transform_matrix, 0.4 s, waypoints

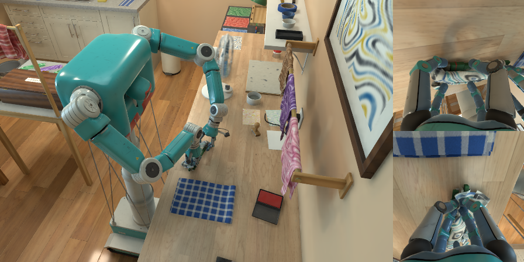R 363 -37 946, 0 0 -100, -71 70 0, 2, tips 0 -7 124, 9 0 125, 0 8 124, -9 0 126. L 391 92 944, -26 -30 -92, 70 -71 3, 58, tips 0 33 123, 34 0 123, 0 -39 124, -34 0 124. Base. Camera 582 -909 2011, -16 71 -69, 98 22 -1
right matrix: -0.700 -0.714 0.002 0.363 -0.714 0.700 0.004 -0.037 -0.004 0.001 -1.000 0.946; gripper: 0.002; thumb: 0.000 -0.007 0.124; index: 0.009 0.000 0.125; middle: 0.000 0.008 0.124; ring: -0.009 0.000 0.126
left matrix: 0.665 0.698 -0.265 0.391 0.630 -0.715 -0.303 0.092 -0.401 0.034 -0.916 0.944; gripper: 0.058; thumb: 0.000 0.033 0.123; index: 0.034 0.000 0.123; middle: 0.000 -0.039 0.124; ring: -0.034 0.000 0.124
base: 0.000 0.000 0.000

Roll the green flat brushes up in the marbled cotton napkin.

right matrix: -0.700 -0.714 0.001 0.362 -0.714 0.700 0.004 -0.037 -0.004 0.002 -1.000 0.946; gripper: 0.000; thumb: 0.000 0.008 0.116; index: -0.012 0.000 0.112; middle: 0.000 -0.011 0.112; ring: 0.014 0.000 0.112
left matrix: 0.665 0.735 -0.131 0.415 0.717 -0.678 -0.160 0.088 -0.207 0.013 -0.978 0.951; gripper: 0.027; thumb: 0.000 0.020 0.119; index: 0.016 0.000 0.117; middle: 0.000 -0.017 0.117; ring: -0.015 0.000 0.117
